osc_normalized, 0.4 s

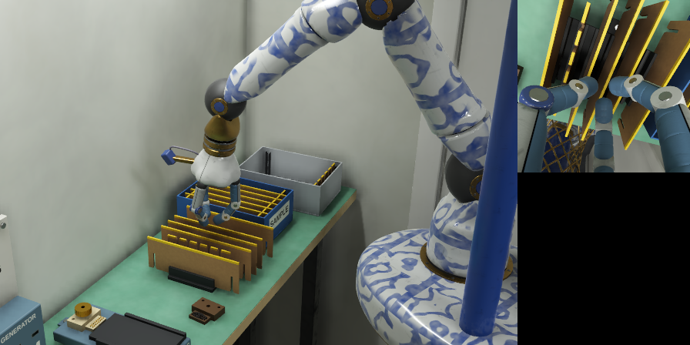R 467 254 117, 16 3 -99, 23 -97 1, 14, tips 0 -15 147, 13 7 147, -13 7 146. Base. Camera -520 1029 808, 67 -61 -43, -67 -74 2

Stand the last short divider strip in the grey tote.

[-0.027, 0.198, -0.006, 0.008, 0.000, 0.187, 0.81, 0.000, 0.000, 0.000, 0.000, 0.000, 0.000, 0.000, 0.000, 0.000, 0.000, 0.000, 0.000]
